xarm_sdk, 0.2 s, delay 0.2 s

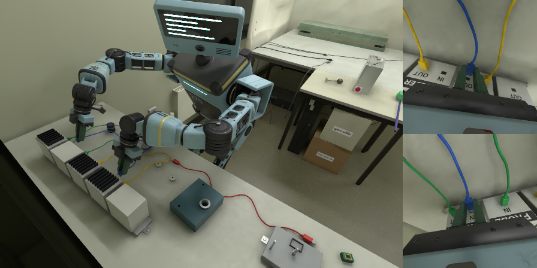R 687 -198 73, 36 9 -93, -17 98 2, 16. L 633 93 67, 36 2 -93, -20 98 -6, 16. Base. Camera 828 692 729, -56 -54 -62, -73 68 7
right.set_servo_cartesian([687.2, -198.5, 73.0, 178.5, 21.8, -170.5])
right.set_gripper_position(122)
left.set_servo_cartesian([632.5, 93.1, 67.1, -176.3, 20.9, -167.3])
left.set_gripper_position(123)
base.move(0.0, 0.0, 0.0)

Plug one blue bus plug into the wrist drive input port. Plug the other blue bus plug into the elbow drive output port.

right.set_servo_cartesian([694.7, -200.5, 63.5, 178.9, 21.4, -169.9])
right.set_gripper_position(0)
left.set_servo_cartesian([637.2, 95.7, 64.2, -176.3, 20.9, -167.8])
left.set_gripper_position(0)
base.move(-0.1, 0.1, 0.0)
